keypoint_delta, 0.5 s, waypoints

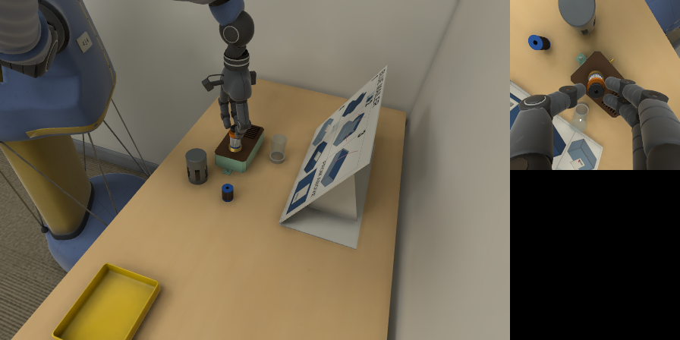R -26 562 753, 0 100 0, -38 0 93, 29, tips 0 -27 176, 15 25 178, -15 26 178. Base. Camera 686, 3 69 72, 100 -5 0

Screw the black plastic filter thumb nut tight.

R502500502533500533466500467t500500500i500500500m500500500 B500500500
